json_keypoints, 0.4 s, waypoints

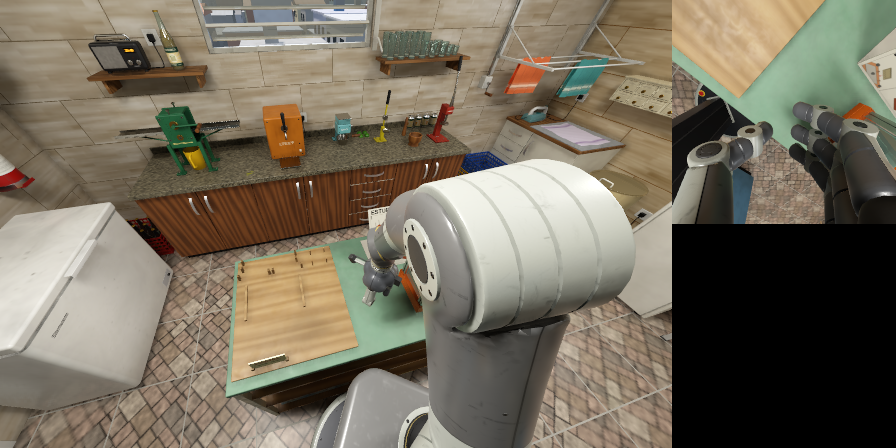R 406 183 230, 6 -2 -100, 97 -25 6, 22, tips 0 -26 176, 30 19 178, 0 19 178, -30 19 178. Base. Camera 16 184 935, 66 24 -72, 34 -94 0
{"arm": {"points": [399.2, 185.5, 349.5, 386.3, 188.3, 228.4, 426.7, 178.1, 231.0], "thumb": [0.0, -26.1, 176.3], "index": [30.3, 19.0, 178.0], "middle": [0.0, 18.9, 178.2], "ring": [-30.3, 18.6, 178.3]}, "base": [0.0, 0.0, 0.000]}

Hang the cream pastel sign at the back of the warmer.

{"arm": {"points": [346.1, 237.7, 329.8, 342.6, 237.6, 209.2, 367.1, 235.4, 211.0], "thumb": [0.0, -16.9, 173.5], "index": [30.3, 14.6, 176.3], "middle": [0.0, 15.3, 176.8], "ring": [-30.3, 14.0, 176.4]}, "base": [0.0, 0.0, 0.001]}
